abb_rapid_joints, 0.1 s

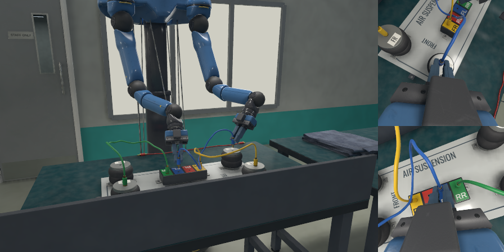R joints -23 13 70 -28 -50 44, 619 -78 104, 65 -12 -75, -18 -98 0, 13. L joints 16 18 71 41 -86 -88, 575 204 147, 22 -62 -76, -94 -34 1, 13. Torso joints 811. Base. Camera 1607 -362 499, -92 31 -24, 32 95 -1
T_ROB_R: MoveAbsJ [-22.5,12.9,69.9,-27.6,-50.0,44.4], vmax, fine, tool0;
T_ROB_R: g_MoveTo 12.9;
T_ROB_L: MoveAbsJ [15.8,17.8,70.8,40.9,-86.4,-87.5], vmax, fine, tool0;
T_ROB_L: g_MoveTo 13.1;
Set_torso [810.9];
Set_base [0.0,0.0,0.0];

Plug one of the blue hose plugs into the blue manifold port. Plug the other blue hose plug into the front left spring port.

T_ROB_R: MoveAbsJ [-22.5,12.8,68.7,-28.3,-48.5,45.5], vmax, fine, tool0;
T_ROB_R: g_MoveTo 0.0;
T_ROB_L: MoveAbsJ [16.0,17.9,69.4,41.7,-85.3,-88.8], vmax, fine, tool0;
T_ROB_L: g_MoveTo 0.0;
Set_base [0.0,0.1,0.0];
